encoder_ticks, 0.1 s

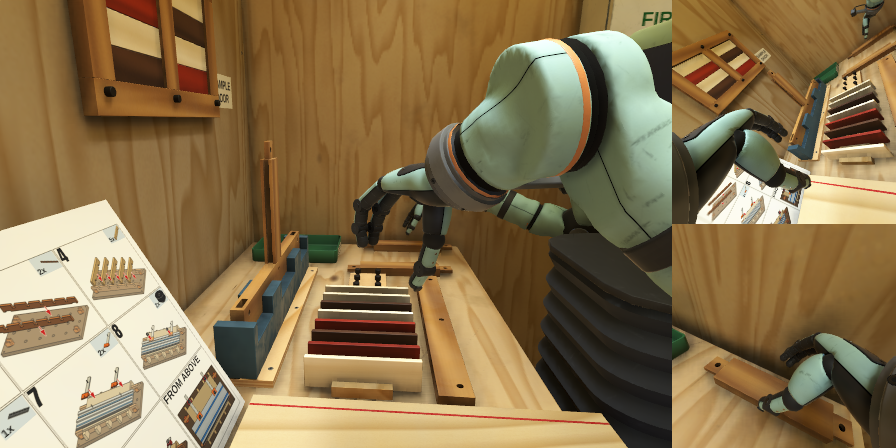R joints -6 15 29 113 19 -84 102, 356 -546 64, 53 0 -85, 0 -100 0, 56, tips 12 5 105, 17 74 106, 3 74 106. L joints 17 37 4 124 95 -91 10, 432 204 226, 22 -26 -94, -60 72 -34, 59, tips 12 -4 105, 17 -75 106, 4 -75 105. Torso joints 316. Base. Camera 451 593 353, 9 -97 -24, -100 -9 -1
1977,2222,2383,3337,2264,1093,3211,56,12,5,105,17,74,106,3,74,106,2240,2469,2089,3458,3126,1015,2156,59,12,-4,105,17,-75,106,4,-75,105,316,0,0,2048

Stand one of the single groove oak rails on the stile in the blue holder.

1975,2222,2379,3328,2254,1107,3209,57,12,5,105,17,75,106,3,74,106,2239,2469,2089,3458,3126,1015,2156,59,12,-4,105,17,-75,106,4,-75,105,316,0,0,2048
